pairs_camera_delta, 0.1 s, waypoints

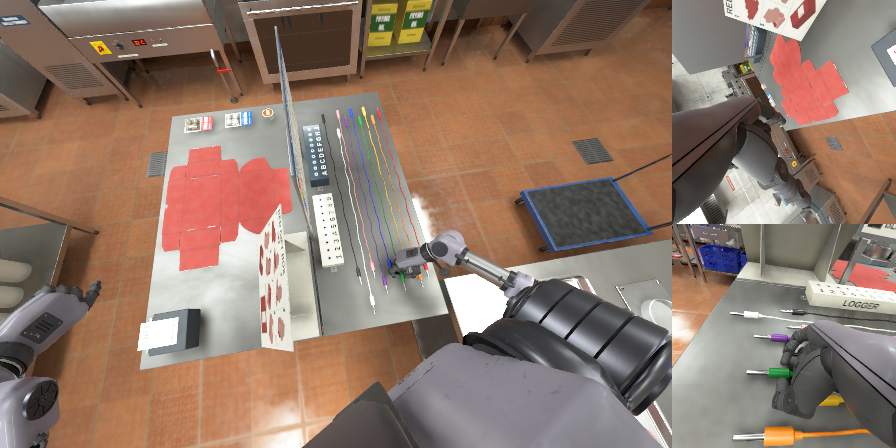R 242 196 829, -2 73 69, -98 -14 12, 9, tips 16 29 108, 22 63 110, 5 43 75, -11 40 66, -27 38 59. L -573 160 464, -77 -19 60, -59 57 -57, 71, tips 15 12 123, 26 -104 124, 5 -44 74, -11 -40 66, -27 -37 59. Base. Head -34 69. Camera 843, 0 -36 -93

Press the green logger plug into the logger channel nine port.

R: position x=+0 y=+1 z=+2 rotation rx=+0.0 ry=+0.0 rz=-0.2 grip=-1 thumb thumb_x=+0 thumb_y=+0 thumb_z=+0 index index_x=+0 index_y=+0 index_z=+1 middle middle_x=+0 middle_y=+0 middle_z=+0 ring ring_x=+0 ring_y=+0 ring_z=+0 little little_x=+0 little_y=+0 little_z=-1 | L: position x=+0 y=+0 z=+0 rotation rx=+0.1 ry=+0.2 rz=-0.2 grip=+1 thumb thumb_x=+0 thumb_y=+0 thumb_z=+0 index index_x=+0 index_y=-1 index_z=+0 middle middle_x=+0 middle_y=+0 middle_z=+0 ring ring_x=+0 ring_y=+1 ring_z=+0 little little_x=+0 little_y=+0 little_z=+0 | base forward=+0 left=+0 turn_left=+0.0 | head pan=+0.7 tilt=-0.1
